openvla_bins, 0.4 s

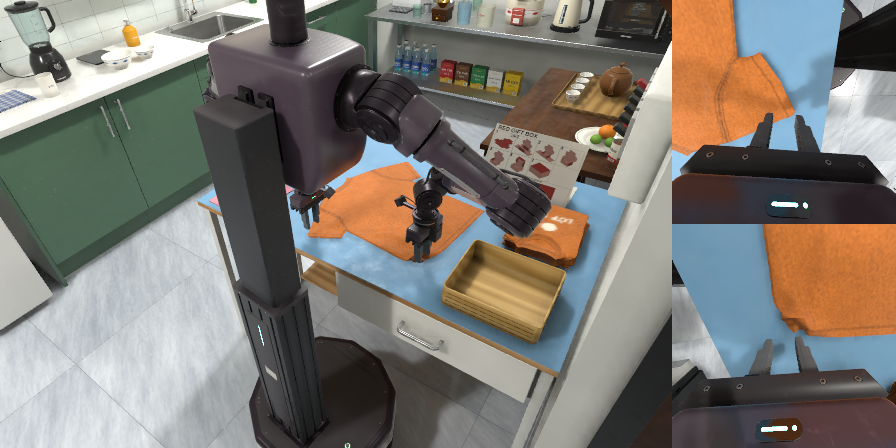R 244 86 1275, 6 77 64, 67 -51 55, 31. L -77 -7 1418, 7 78 63, -67 50 -55, 31. Base. Camera 1739, -6 -77 -63

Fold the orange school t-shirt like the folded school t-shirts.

123 134 133 128 128 128 65 129 130 130 129 127 129 65 128 128 128
